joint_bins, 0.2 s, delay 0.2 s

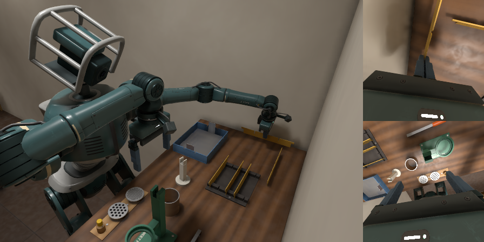R joints 123 19 -87 99 -57 98 -97, 352 -18 307, 0 0 -100, 0 -100 0, 110. L joints 79 64 -79 49 -110 85 -11, 475 658 61, -3 26 -96, 7 -96 -27, 2. Torso joints 324. Base. Camera 739 -400 741, -51 69 -51, 80 60 1

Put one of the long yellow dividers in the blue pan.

128 128 128 128 128 128 128 255 130 142 132 154 133 147 162 0 128 128 128 128
